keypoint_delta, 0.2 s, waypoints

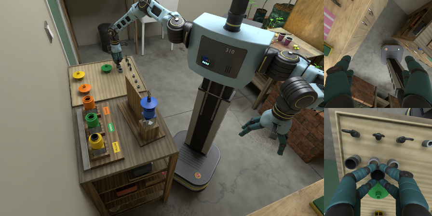R -278 811 1192, 0 100 0, 48 0 -88, 4, tips 19 -10 130, 19 10 130, -19 9 130, -19 -10 130. L 382 555 379, 0 100 0, -84 0 54, 112, tips 19 66 131, 19 -66 131, -19 -66 131, -19 66 131. Base. Camera 1708, 4 74 68, 100 -5 0

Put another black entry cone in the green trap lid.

R495462393502499496498499504t499512495i500480490m500483491r500519490 L500500499499500501499501501 B500500500
